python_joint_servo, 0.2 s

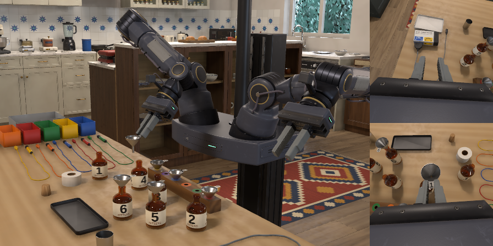R joints -14 54 42 109 76 -69 111, 479 70 165, 69 1 -72, 2 -100 0, 11. L joints -76 -61 -77 90 110 -50 -14, 461 586 221, 75 0 -67, 0 -100 0, 26. Torso joints 542. Camera 1227 1161 499, -63 -75 -22, -77 64 1
right.servo_j([-0.250, 0.950, 0.726, 1.897, 1.325, -1.203, 1.939])
right.gripper.move(0.011)
left.servo_j([-1.328, -1.061, -1.350, 1.578, 1.921, -0.879, -0.239])
left.gripper.move(0.026)
torso.move(0.542)

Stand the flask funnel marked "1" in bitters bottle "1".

right.servo_j([-0.118, 0.863, 0.715, 1.982, 1.273, -1.093, 1.877])
right.gripper.move(0.009)
